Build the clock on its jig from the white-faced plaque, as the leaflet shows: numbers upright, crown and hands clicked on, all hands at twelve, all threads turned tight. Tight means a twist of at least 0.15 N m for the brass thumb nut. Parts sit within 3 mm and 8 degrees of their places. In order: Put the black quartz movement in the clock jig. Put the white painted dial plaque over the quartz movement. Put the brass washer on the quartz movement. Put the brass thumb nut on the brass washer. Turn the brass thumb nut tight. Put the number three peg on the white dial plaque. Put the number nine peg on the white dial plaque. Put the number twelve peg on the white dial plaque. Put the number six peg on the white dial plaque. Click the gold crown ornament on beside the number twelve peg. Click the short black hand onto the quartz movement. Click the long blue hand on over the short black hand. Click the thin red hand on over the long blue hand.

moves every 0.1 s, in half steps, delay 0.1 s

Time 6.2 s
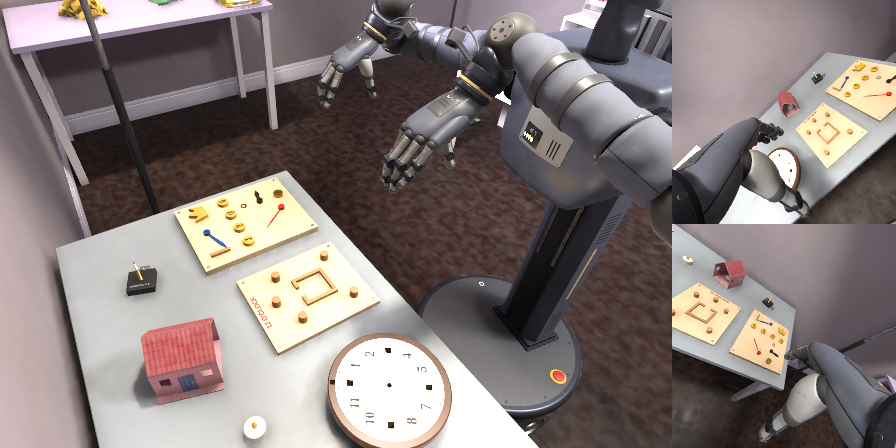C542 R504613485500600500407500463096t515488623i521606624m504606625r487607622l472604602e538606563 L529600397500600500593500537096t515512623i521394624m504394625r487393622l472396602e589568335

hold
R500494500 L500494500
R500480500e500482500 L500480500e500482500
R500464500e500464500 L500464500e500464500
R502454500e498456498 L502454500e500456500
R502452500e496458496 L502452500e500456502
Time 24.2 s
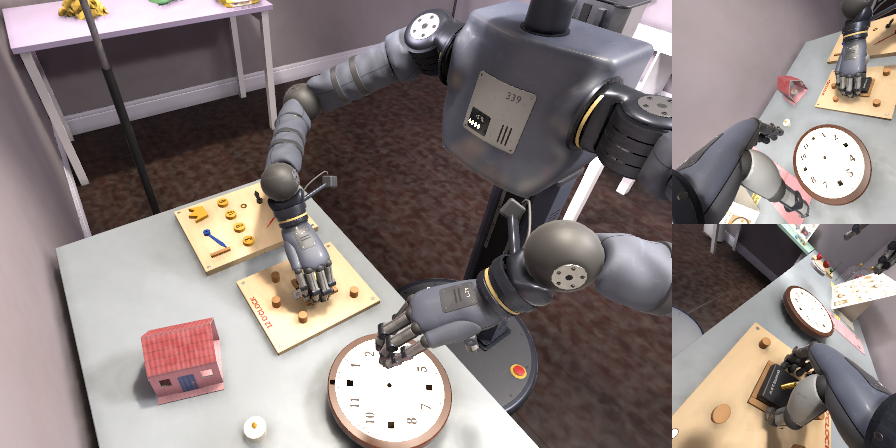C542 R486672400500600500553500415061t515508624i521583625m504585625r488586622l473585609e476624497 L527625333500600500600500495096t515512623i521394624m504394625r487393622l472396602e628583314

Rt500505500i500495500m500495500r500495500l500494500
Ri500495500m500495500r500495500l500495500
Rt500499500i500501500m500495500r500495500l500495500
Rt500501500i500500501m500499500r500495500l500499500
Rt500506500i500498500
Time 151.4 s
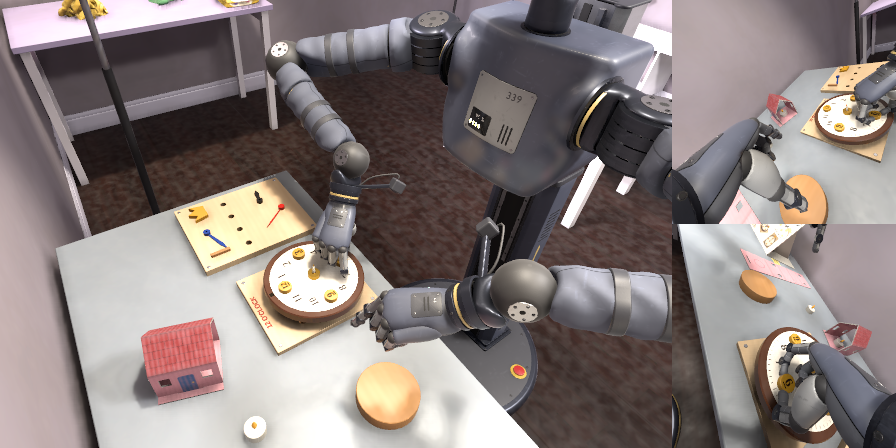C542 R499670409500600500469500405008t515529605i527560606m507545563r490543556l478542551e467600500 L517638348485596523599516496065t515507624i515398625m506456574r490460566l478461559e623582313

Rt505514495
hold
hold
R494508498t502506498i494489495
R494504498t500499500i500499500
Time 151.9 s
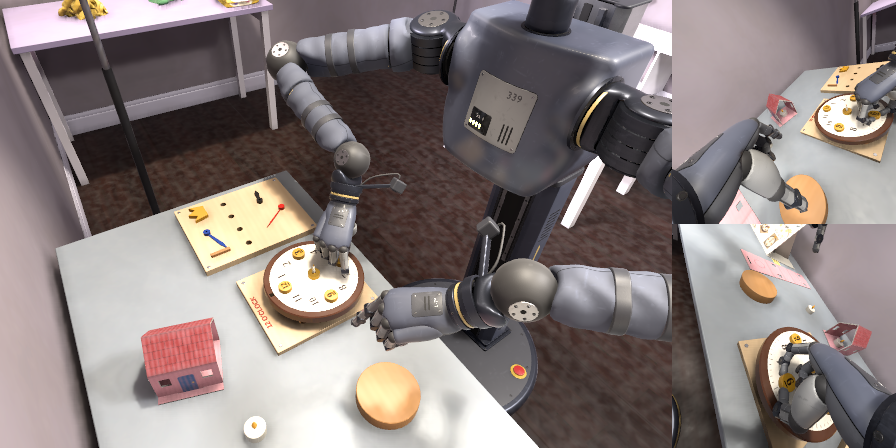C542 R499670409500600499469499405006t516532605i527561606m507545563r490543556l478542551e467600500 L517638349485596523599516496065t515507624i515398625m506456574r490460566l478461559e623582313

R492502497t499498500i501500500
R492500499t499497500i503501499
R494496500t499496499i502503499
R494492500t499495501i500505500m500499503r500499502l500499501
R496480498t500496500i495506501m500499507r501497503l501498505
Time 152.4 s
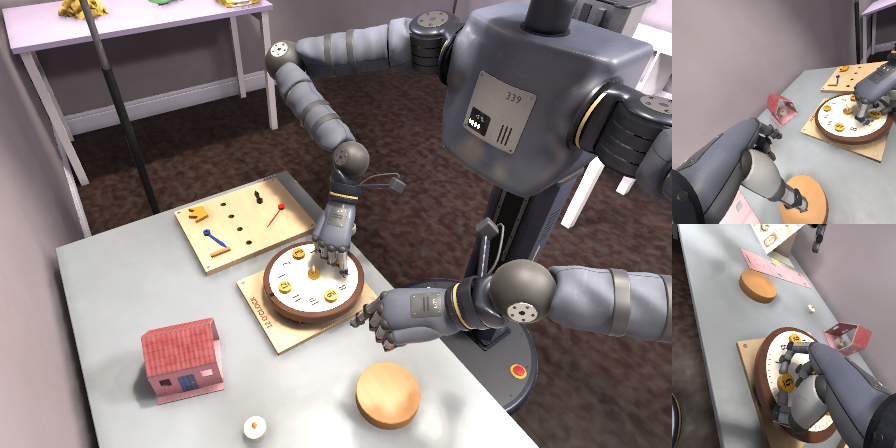C542 R499670409500600500469500405012t516527605i528564606m507545563r490543556l478542551e467600500 L517638348485596523599516496065t515507624i515398625m506456574r490460566l478461559e623582313

R502474502t501498501i493505502m500498507r500499505l500499503
R505482514i493502501m500500507r500499503l501498503
R508494525r499501504l501498503
R508502525i497500500m499500503r500501504
R507508519i497500500r500501503l500500502
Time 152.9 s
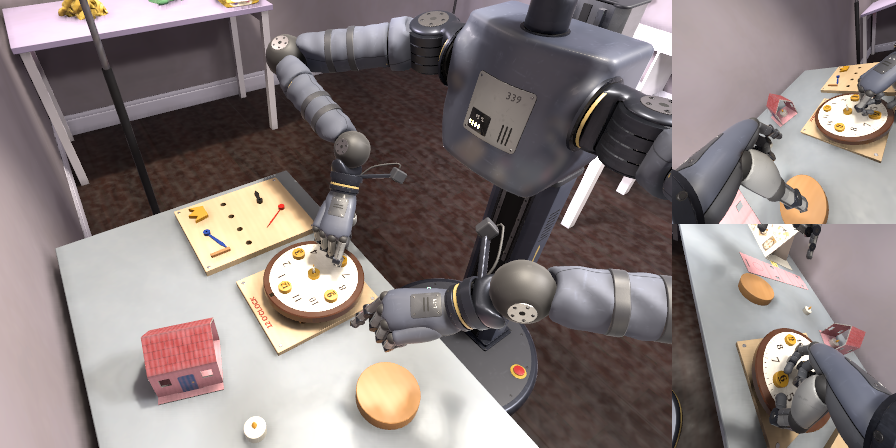C542 R499666412500600500469500405017t517524606i519569608m507544573r490541562l479539557e467597503 L517638348485596523599516496065t515507624i515398625m506456574r490460566l478461559e623582313

R503516510i498500500m500500501r500500502l500500502
R502524502
R500524500r500499501l500500501
R500526502r500499501
R500526504i499503504
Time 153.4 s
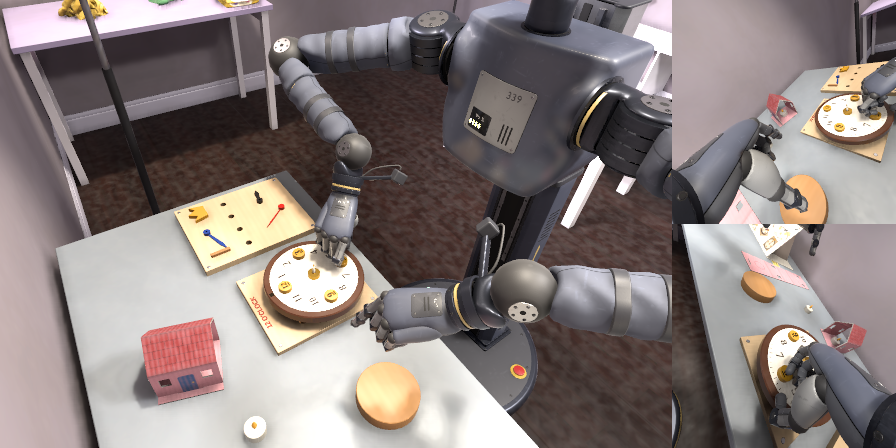C542 R500668413499600498469498405016t517524606i518567604m506544574r490541565l478538559e468599505 L517638348485596523599516496065t515507624i515398625m506456574r490460566l478461559e623582313

Rr500499501
Ri498504507
Ri498505507
R502520506i498506508
R502508506i498507508
R500494506t500496500i498512507e495482492
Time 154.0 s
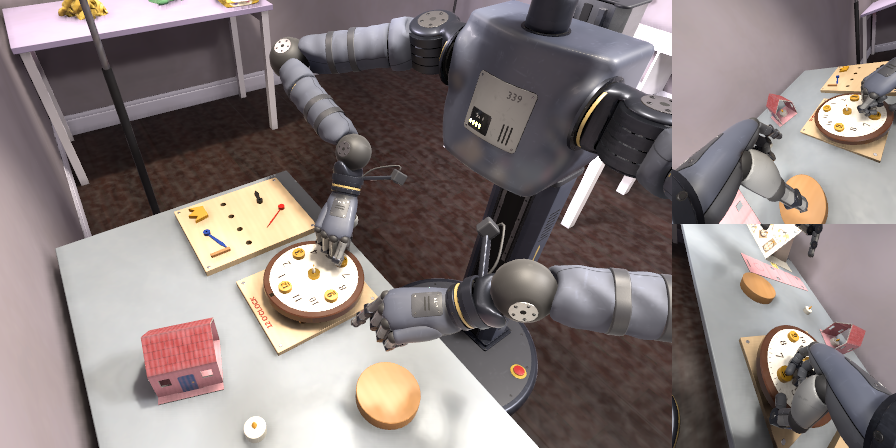C542 R500668413499600497469497405016t517524606i518567605m506544574r490540566l478538559e468600506 L517638349485596523599516496065t515507624i515398625m506456574r490460566l478461559e623582313

R496488504t499492500i497518505e494480496
R486486505504496500500i497518503
R458484521502488500500i498511500
R429482537502480500500i501498497
R408488547502472500500t500499500i502492496
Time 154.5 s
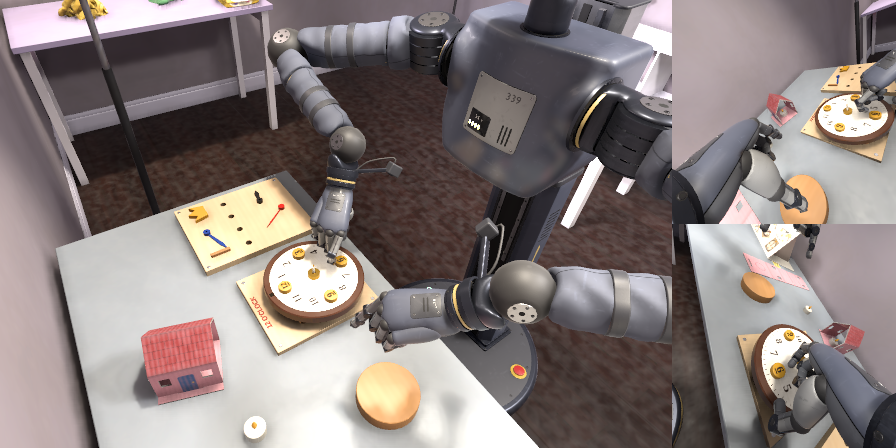C542 R496665416500600500473500404033t516517607i514587612m506544574r490540566l478538559e468594510 L517638348485596524599516496065t515507624i515398625m506456574r490460566l478461559e623582313

R396494552500468498500i501492497e519434560
R400498546500472500500
R413498539500476502500
R421500538500476500500e512500523
R415500542500474500500e514528525 Le498502500
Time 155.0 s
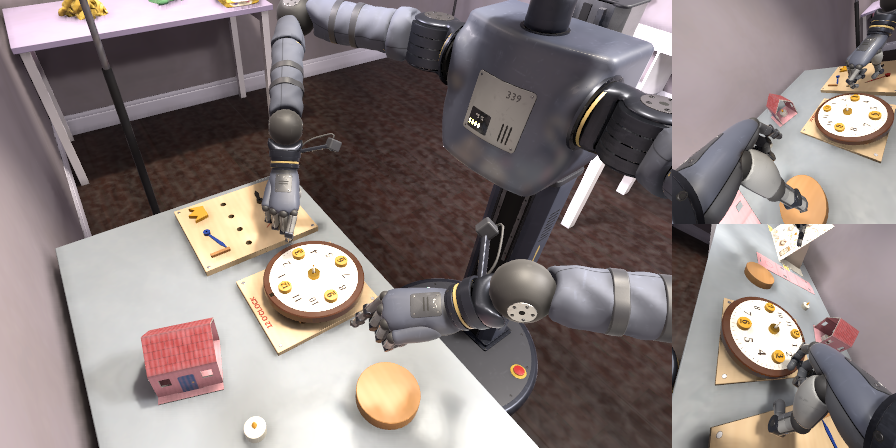C542 R470663428500600500498500400030t516516607i516578608m506544574r490540566l478538559e473580524 L517638348485596523599516496065t515507624i515398625m506456574r490460566l478461559e623581313

R412500545500472500500e511536517
R406500549500470500500
R394500552500468500500
R390502552500466500500
R390504552500466500500
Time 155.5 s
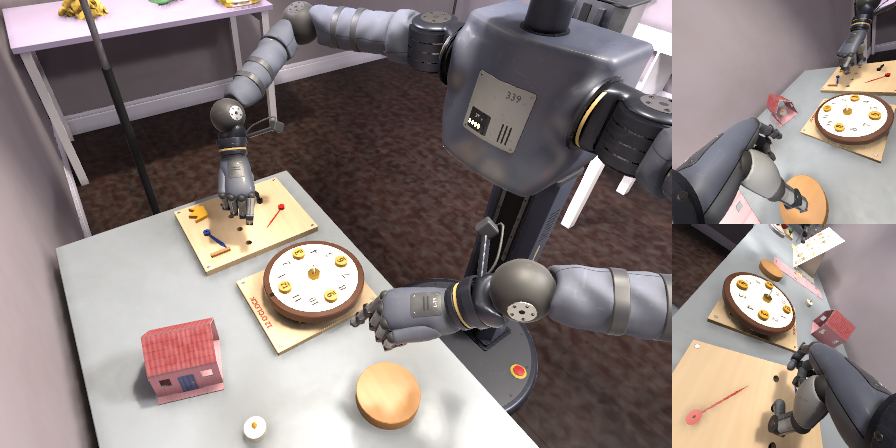C542 R444663441500600500524500403030t516516607i516578608m506544574r490540566l478538559e474587526 L517638348485596523599516496065t515507624i515398625m506456574r490460566l478461559e623581313

R396510550500468500500
R414520544500474502500e473520428
R429526537502480502500
R446526526502484502500
R471526514
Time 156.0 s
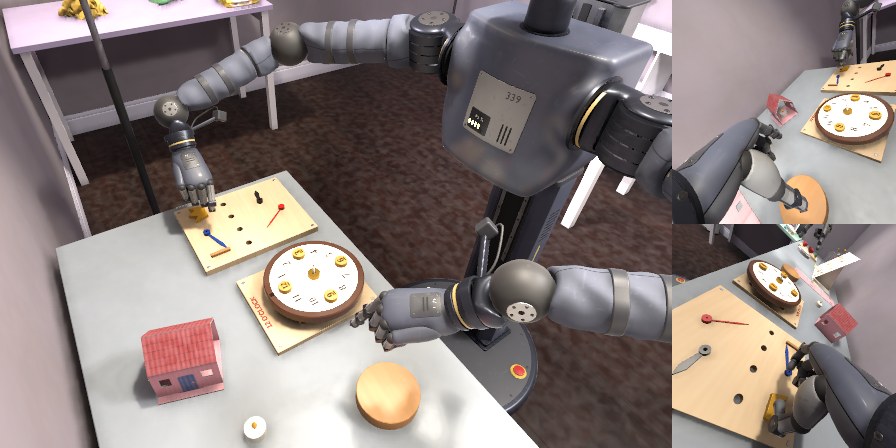C542 R418666454501600499549499413030t516516607i516578608m506544574r490540566l478538559e468594509 L517638348485596523599516496065t515507624i515398625m506456574r490460566l478461559e623581313

R489518507502498502500
R496508504
hold
R500500500
hold
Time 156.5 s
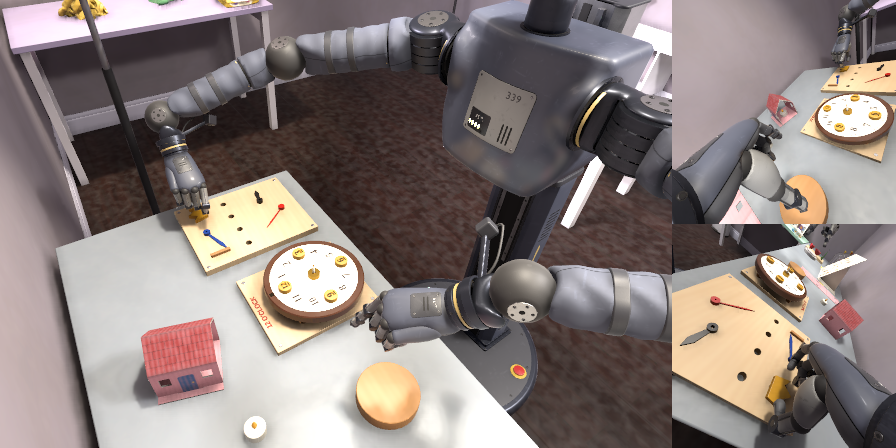C542 R414670456500600500552500415030t516516607i516578608m506544574r490540566l478538559e467598501 L517638348485596523599516496065t515507624i515398625m506456574r490460566l478461559e623581313

hold
R500512502
R500530502500498500500
R500536500
R500532498t500501500i500499500
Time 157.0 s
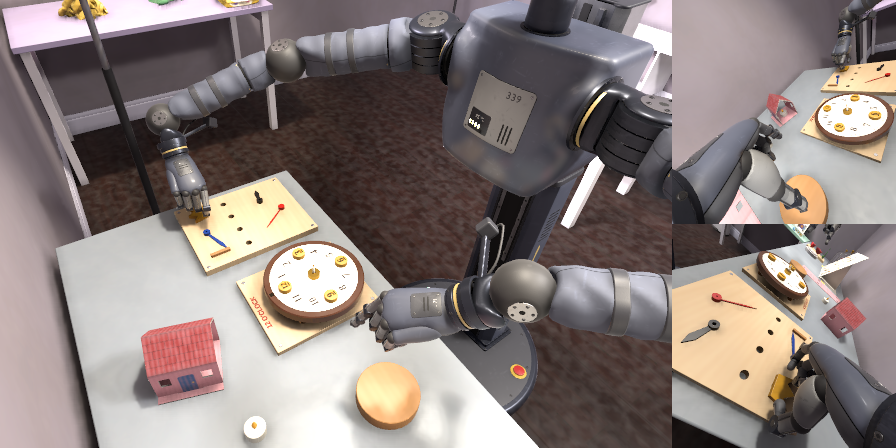C542 R414673456500600500553500415030t516516607i516578608m506544574r490540566l478538559e467600500 L517638348485596523599516496065t515507624i515398625m506456574r490460566l478461559e623581313

R500522498t501505500i501495500
R500510500
Rt501505500i501495500
Rt500501500i499500500
Rt500501499i500497499r500500499l501501500
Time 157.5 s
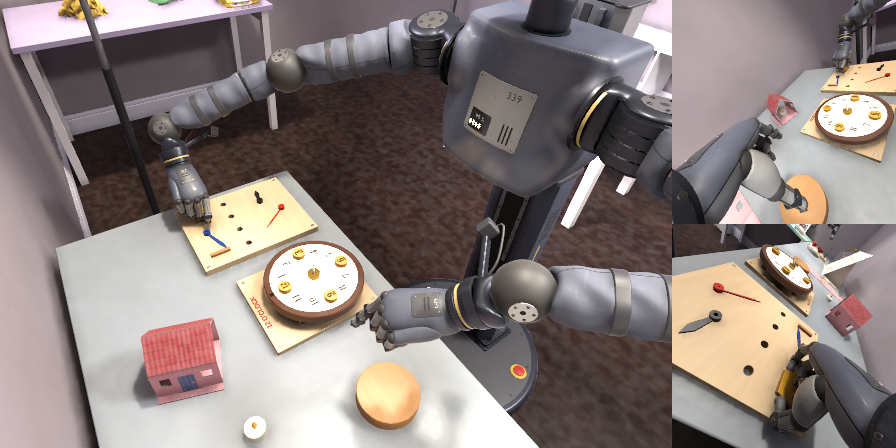C542 R414678455500600500553500415024t516520607i517575607m506544574r490540566l478538559e467603496 L517638348485596523599516496065t515507624i515398625m506456574r490460566l478461559e623581313

Rt500504499i501494499m500500497r500500497l501501498
Rt500506498i501492498
Rm500500497r500500497l501500497
Rt500508498m500500497r500500497
Rm500500497r500500497l501500498
Rt500507499m500500497r500500497l500500498
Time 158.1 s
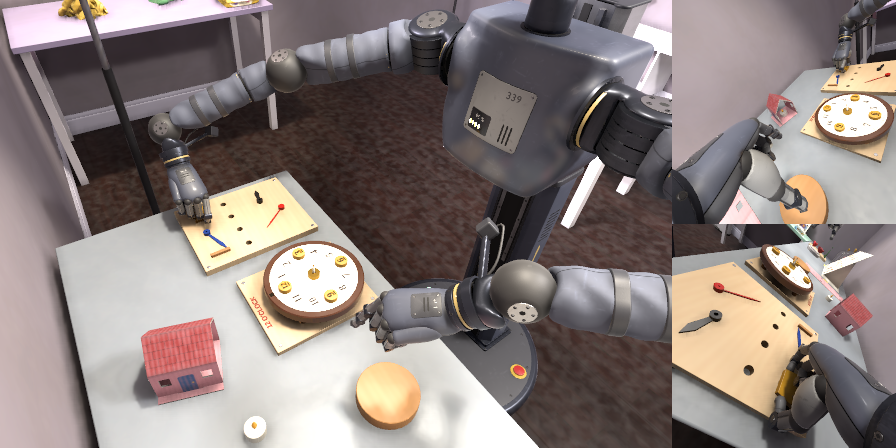C542 R414678455500600500553500415023t517520606i517573607m506544570r490540562l479539556e467603496 L517638348485596523599516496065t515507624i515398625m506456574r490460566l478461559e623581313

hold
Rm500500497r500501497l500500498
hold
Rm500500497r500501498l500501498
R500500500
